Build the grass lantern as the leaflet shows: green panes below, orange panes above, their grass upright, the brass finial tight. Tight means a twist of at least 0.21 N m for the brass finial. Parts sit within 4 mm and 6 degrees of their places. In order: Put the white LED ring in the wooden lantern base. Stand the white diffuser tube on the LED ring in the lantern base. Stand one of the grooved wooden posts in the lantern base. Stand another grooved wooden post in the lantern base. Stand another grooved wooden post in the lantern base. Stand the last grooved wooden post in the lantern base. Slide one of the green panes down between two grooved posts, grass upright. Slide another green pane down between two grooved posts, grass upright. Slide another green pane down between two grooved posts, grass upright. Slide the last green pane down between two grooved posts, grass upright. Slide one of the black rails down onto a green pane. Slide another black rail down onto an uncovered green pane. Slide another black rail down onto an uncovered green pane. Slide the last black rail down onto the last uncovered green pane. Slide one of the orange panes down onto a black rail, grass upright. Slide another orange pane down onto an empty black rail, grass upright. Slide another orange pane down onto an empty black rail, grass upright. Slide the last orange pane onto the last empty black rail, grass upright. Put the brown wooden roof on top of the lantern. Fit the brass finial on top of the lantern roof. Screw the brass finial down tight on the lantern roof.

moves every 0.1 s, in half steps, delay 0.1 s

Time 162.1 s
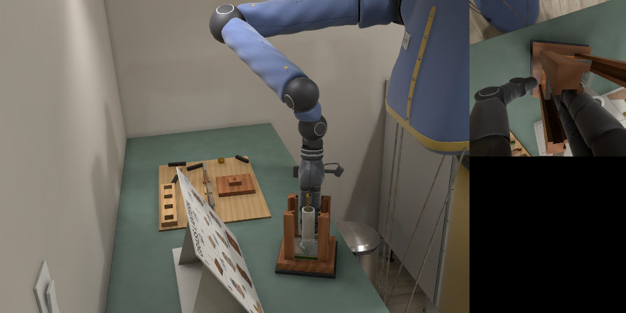C524 R540682550496599484481483403024t500469672i515516690m485515690e491564650

R503390497t500499501
R500396500t500500501i500501500e502410514
R489418506t500501501e506424527
R473444516501502498500t500505500i500501500e508452552
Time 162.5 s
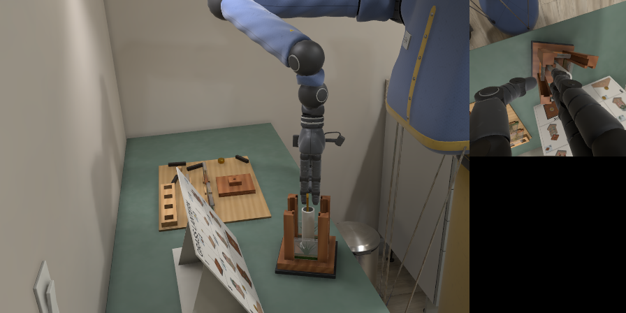C524 R539660551496599484481483403023t500469672i515514690m485515690e491545653

R444470537501514498500t500507500
R417488555503528499500t500507500
R404504563503542497500t500505500
R402512564503552499500t500503500e516506586
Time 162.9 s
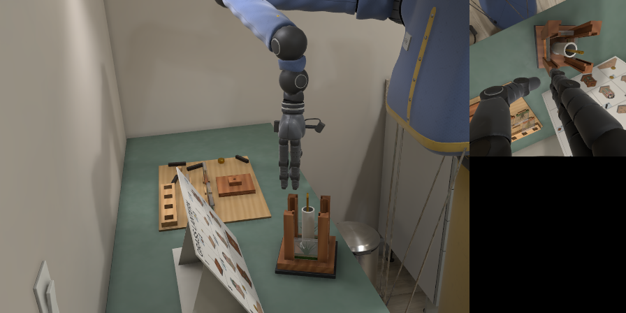C524 R522657562495599486461485409015t500476673i515513690m485515690e494542671

R404516563502556501500e518506574
R405518561502556501500t500500501e517512569
R406520563502556501500t500499501e517516565
R404520564501556503500t500498502e517518556
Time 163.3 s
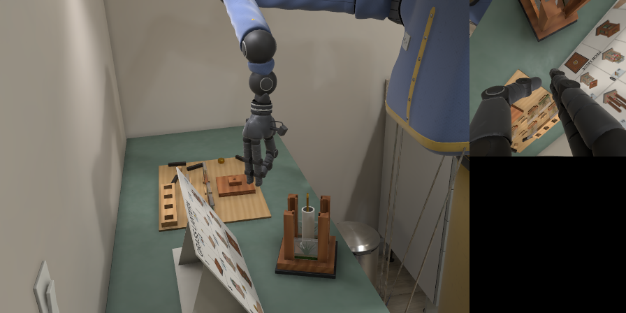C524 R500662577490599490427486434014t500477673i515513690m485515690e498544686

R404524563500556504500t500498502e516520549
R407530562499556506500e516526549
R410538559499554506500e513530539
R417546555499548506500e510538531
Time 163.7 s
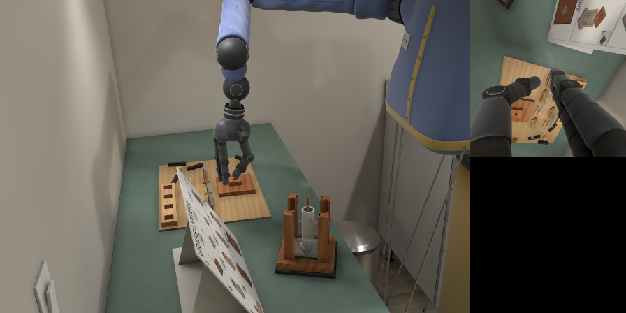C524 R479669591485599495406484470016t500475675i515513690m485515690e501549696

R434554541498532505500t500501499e508544526
R457558527498516504500t500502498e504538515
R480550515t500503498
R495528502t500503498
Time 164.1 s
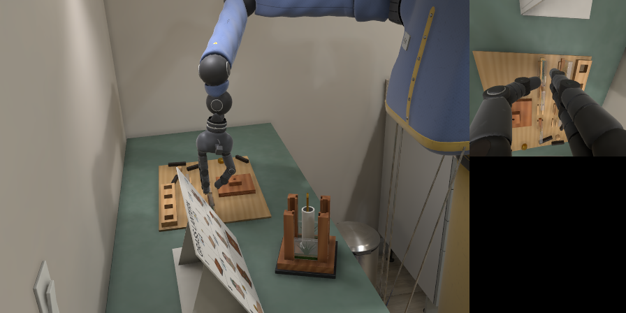C524 R468681599483599497402483486014t500477674i515513690m485515690e502557699

R503514497501500503500
Rt500501499
Rt500499500
Rt500498501
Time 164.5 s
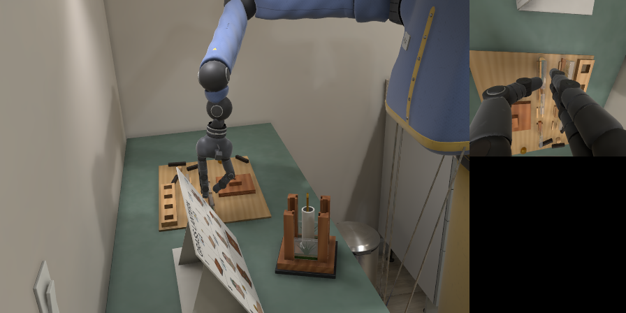C524 R468683599482598498403482486013t500478673i515513690m485515690e502558699

Rt500497502
Rt500497503
Rt500497502
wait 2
R503506497499502502500t500502499
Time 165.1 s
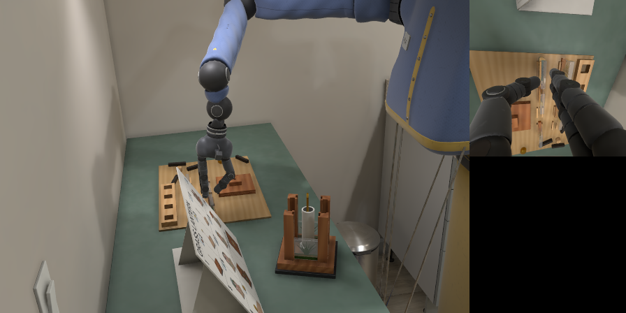C524 R468683599482598498403482486017t500474675i515513690m485515690e502558699

R503516497499506502500t500503498
R505532498499508502500
R506544496499508502500t500502498
R505546498499506502500t500502498
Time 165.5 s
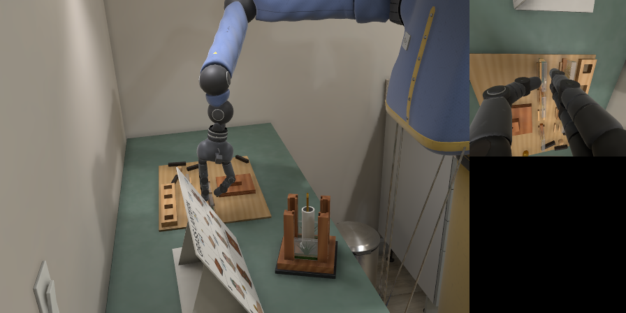C524 R468691599481598498402481491014t500477673i515513690m485515690e502564698

R503540499t500502498e501526498
R503528499t500501499
R503516497t500499501
R503506497t500498502
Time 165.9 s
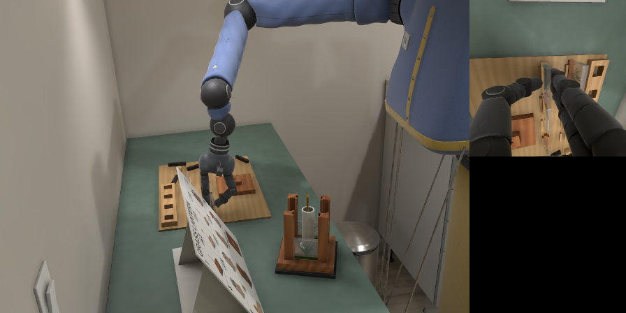C524 R468697599481598498402480493012t500479672i515513690m485515690e502568697

Rt500497503
Rt500496503
hold
hold
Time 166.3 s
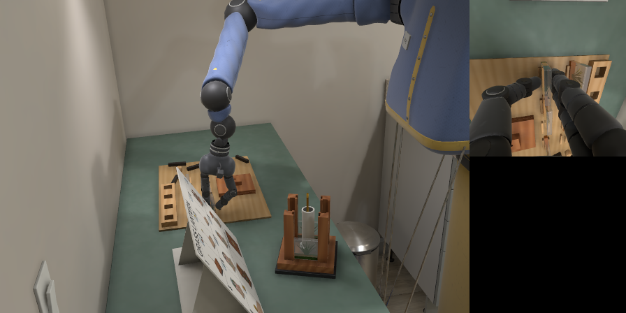C524 R468698599480598498402480492016t500475675i515513690m485515690e502568697

Rt500501500
Rt500512498
Rt500514496
Rt500514496
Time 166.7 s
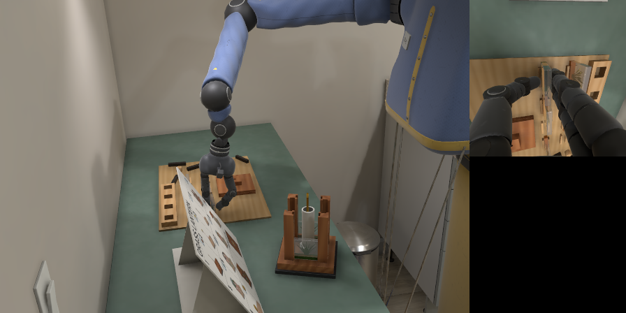C524 R468698599480598498402480492012t500480675i515513690m485515690e502568697

Rt500514495
Rt500514495
Rt500514495
Rt500513495m500499500
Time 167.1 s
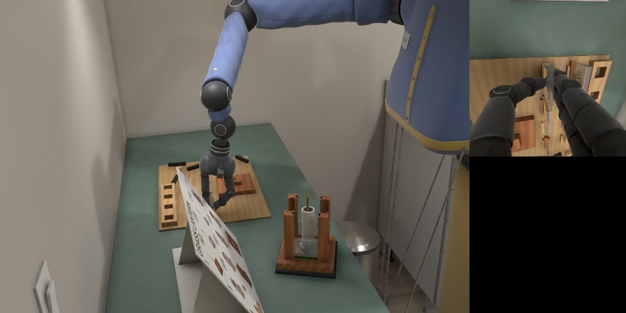C524 R469698599481598498402481493008t500487674i515517690m485517690e502568697

Rt500513494i500499500
Rt500513494
hold
hold
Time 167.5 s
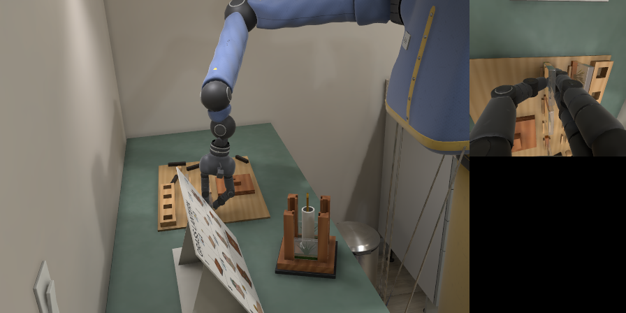C524 R468698599481598498402481492008t500489674i515518691m485520691e502568697

R502480496
R505462494499498502500
R518446479502492501500
R535438465505482498500i500495499m500495499e487460479
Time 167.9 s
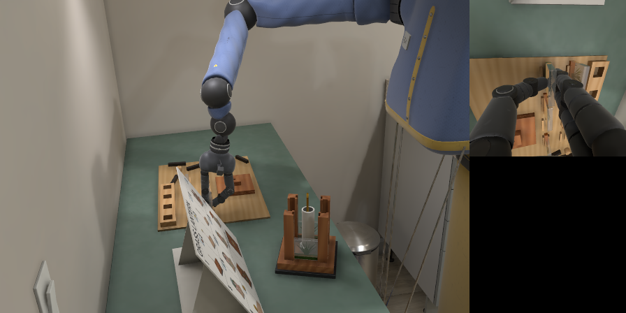C524 R469693598480598497402480491007t500490673i515519691m485520691e501565697

R540442459508464497500t500511495e486458472
R538456460509450495500m500494499e488464473
R534466463510444493500e488468468
R533468466510442493500e490468469
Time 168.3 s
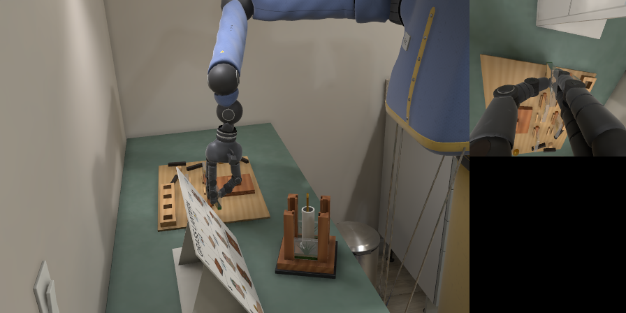C524 R477682589484599497409484461006t500492673i515520691m485521691e498556690

R534472467510444493500
R533470466507444494500
R533472466507442494500
R533474464507442494500e492474468
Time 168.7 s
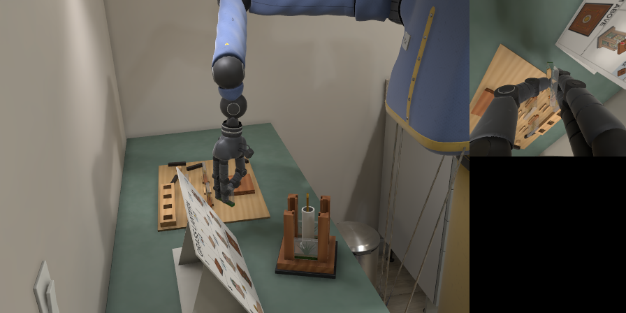C524 R484676582489599497435491425006t500493673i515521691m485522691e496550683

R533474464505444494500e493474471
R535474465505444494500e494478473
R533472464503444493500e494478473
R533474466502444495500e496476470
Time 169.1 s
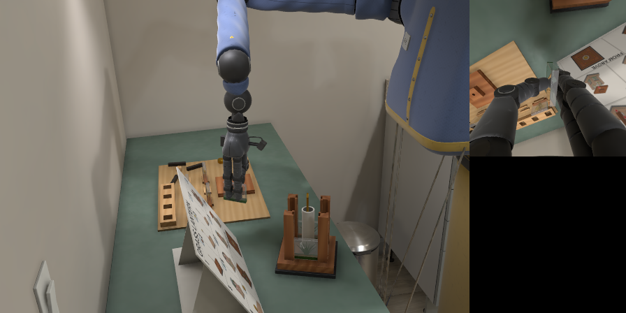C524 R492671575495600497473496404006t500492673i515521691m485522691e495544675

R533474466502442495500
R534476467501442494500
R533474464501444494500
R535476465501444494500e497480468
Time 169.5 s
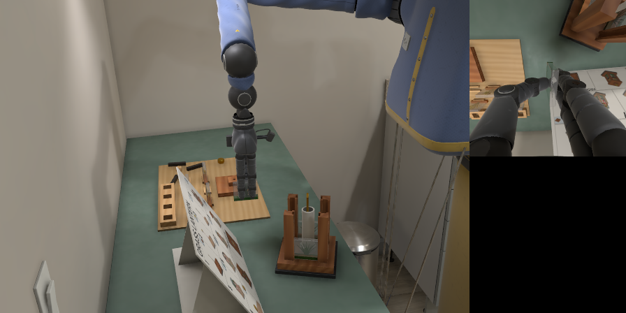C524 R500665567501600497523497403006t500492673i515521691m485522691e494538668

R535476465498442495500e498480475
R533474464496442494500e500478476
R533476464496444494500e500480471
R535476465496444494500e500482471
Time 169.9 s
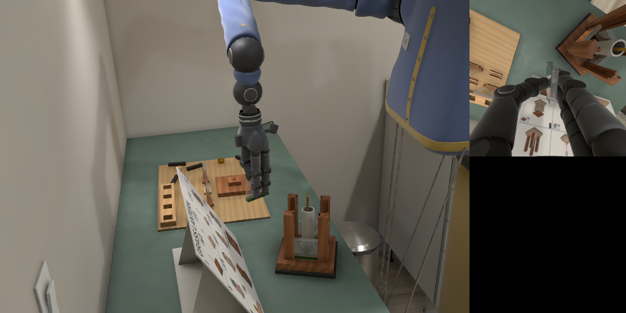C524 R506661560506600497558494419006t500492673i515521691m485522691e494533661

R535476465496444494500e500482471
R536476463494444495500e501484468
R540476459494444495500e500484465
R544476454494446495500e500486461
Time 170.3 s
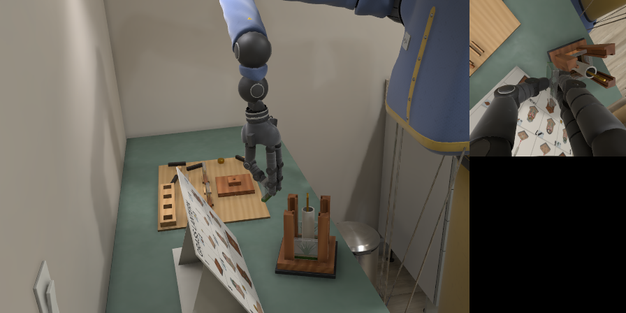C524 R514656552512599497587488452006t500492673i515520691m485522691e494528653

R548482451495462496500e500492456
R547490453497482497500e499500458
R531504470498492499500
R515516487
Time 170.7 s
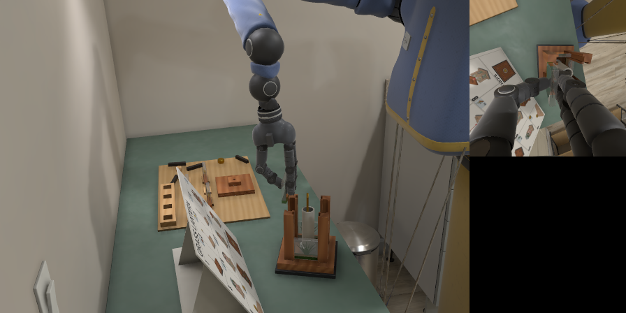C524 R524654542515599497596485475006t500492673i515521691m485522691e494527643

hold
R503502499
hold
hold
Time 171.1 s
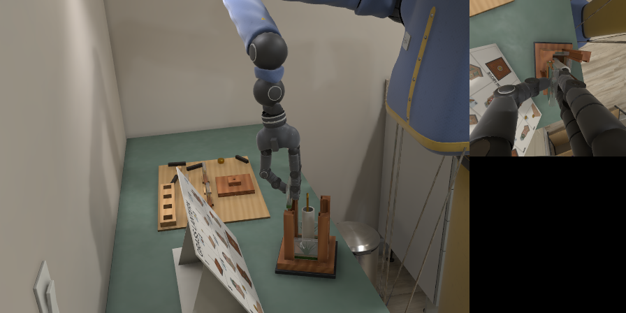C524 R524656542515599497596485475006t500492673i515521691m485522691e493528643

hold
hold
R501498498
hold
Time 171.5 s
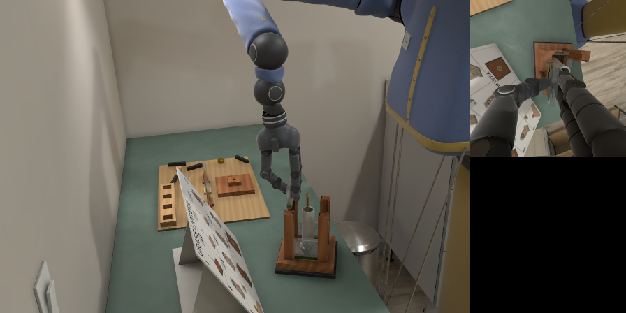C524 R524656542515599497596485475006t500492673i515521691m485522691e493529643

hold
hold
R503500499
R503502499
R503504499500498500500
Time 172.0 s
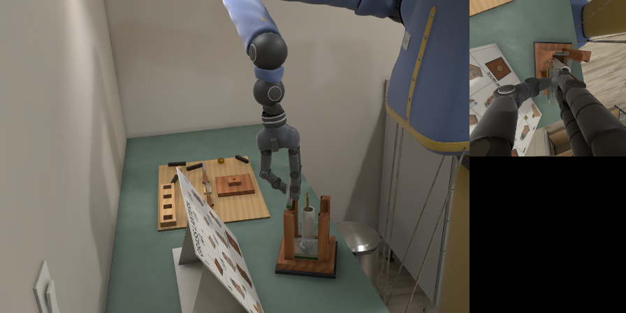C524 R524656542515599497596485475006t500492673i515521691m485522691e493529643

R503504499
R503504499
R503506499
R503506499
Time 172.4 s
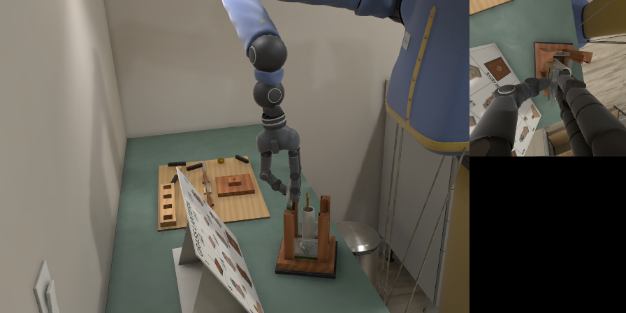C524 R524657542515599497596484476006t500492673i515521691m485522691e493530643

hold
R502498496
hold
hold
R503514499
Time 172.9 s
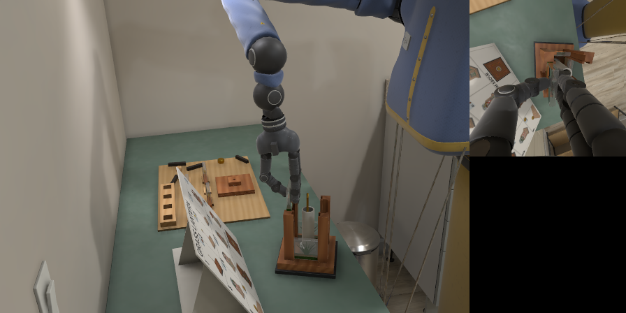C524 R524658542515599497596484476006t500492673i515521691m485522691e493530642

R504536500499500502500
R504560500498500504500
R505576498498500505500e492552494
R504582500497500507500e493556490
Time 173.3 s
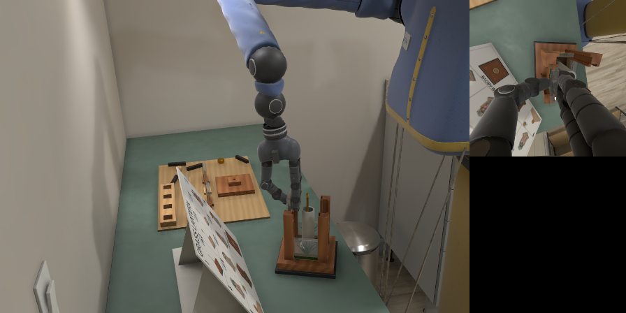C524 R524669542514599496596486476006t500492673i515521691m485522691e492539641

R505580498495500506500e495558498
R504574500e496556500
R504564502
R503542499
